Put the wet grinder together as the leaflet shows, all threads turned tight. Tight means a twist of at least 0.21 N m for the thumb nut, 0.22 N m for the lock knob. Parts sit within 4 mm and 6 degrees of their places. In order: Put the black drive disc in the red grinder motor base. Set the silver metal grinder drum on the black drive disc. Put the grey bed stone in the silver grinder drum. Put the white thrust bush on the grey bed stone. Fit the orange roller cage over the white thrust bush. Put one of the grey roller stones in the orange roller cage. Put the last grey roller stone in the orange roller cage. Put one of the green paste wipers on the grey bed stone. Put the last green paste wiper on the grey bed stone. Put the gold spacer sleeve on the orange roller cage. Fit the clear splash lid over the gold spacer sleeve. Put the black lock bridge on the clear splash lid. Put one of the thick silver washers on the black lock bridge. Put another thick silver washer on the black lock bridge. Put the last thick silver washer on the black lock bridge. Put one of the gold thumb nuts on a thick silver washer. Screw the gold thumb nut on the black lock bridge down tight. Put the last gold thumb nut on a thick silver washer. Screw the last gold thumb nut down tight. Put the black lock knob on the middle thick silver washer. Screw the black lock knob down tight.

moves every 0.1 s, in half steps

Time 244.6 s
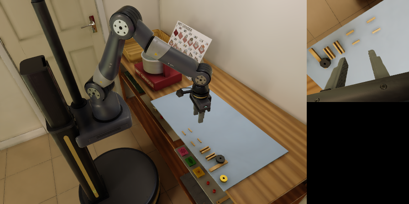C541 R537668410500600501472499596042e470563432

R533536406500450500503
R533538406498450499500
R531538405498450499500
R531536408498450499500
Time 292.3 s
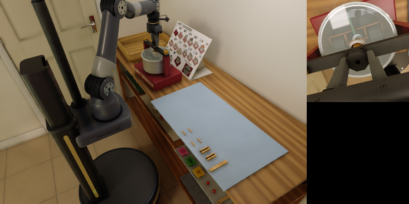C541 R490645561500600500547500412036e449563491

R499502497500594500500
R499502497500604500500
R499502497500604500500
R499502497500606500500
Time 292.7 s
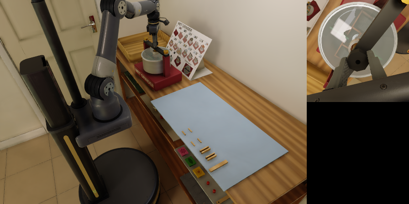C541 R490645561500600500476500403036e449563491

R501502498500606500500
R501502498500606500500
R501502498500608500500
R501502498500606500500
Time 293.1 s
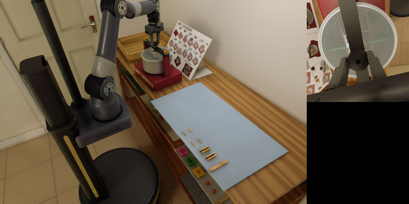C541 R490645561500600500414499449036e449563491

R501502498501606498500
R501502498501606498500
R501502498500606500500
R501500498500606500500
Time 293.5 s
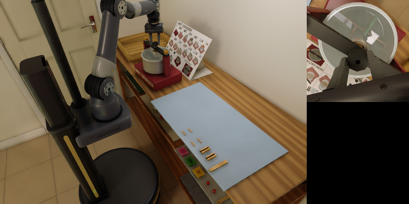C541 R490645561499600499403500526036e449563491

R501500498501606498500
R501500498501606498500
R501500498501606498500
R501500498501604498500
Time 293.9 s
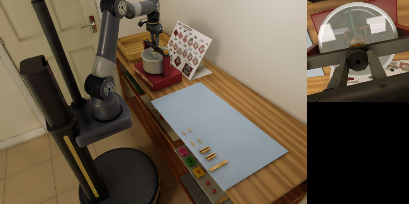C541 R490645561499600500450500587036e449563491

R501500498501604498500
R501500498500604500500
R501500498500604500500
R502500497501606498500
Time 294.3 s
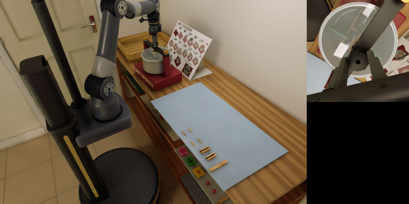C541 R490645561499600500527500596036e449563491

R502500497501604498500
R502500497500604500500
R502500497500606500500
R502500497500606500500
